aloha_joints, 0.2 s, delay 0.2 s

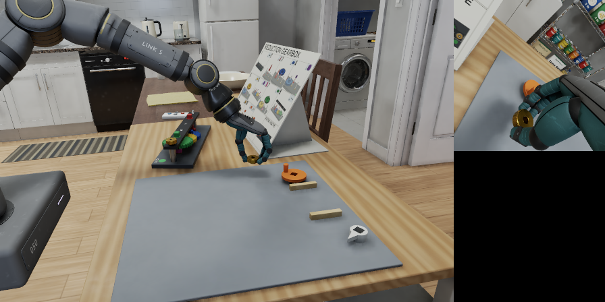R joints -45 45 -38 86 4 26 40, 605 124 55, 0 0 -100, 94 -33 0, 20, tips 13 22 104, 20 55 105, 5 55 106. Torso joints 471. Base. Camera 437 -544 363, 15 91 -39, 98 -18 -4
[-0.787, 0.791, -0.659, 1.500, 0.068, 0.460, 0.690, 0.25, 0.013, 0.022, 0.104, 0.020, 0.055, 0.105, 0.005, 0.055, 0.106, 0.471, 0.000, 0.000, 0.000]

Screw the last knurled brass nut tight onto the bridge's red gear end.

[-0.080, 0.457, 0.108, 1.715, 0.221, 0.348, -0.387, 0.07, 0.014, 0.042, 0.098, 0.018, 0.045, 0.102, 0.005, 0.045, 0.102, 0.471, 0.000, 0.000, 0.000]
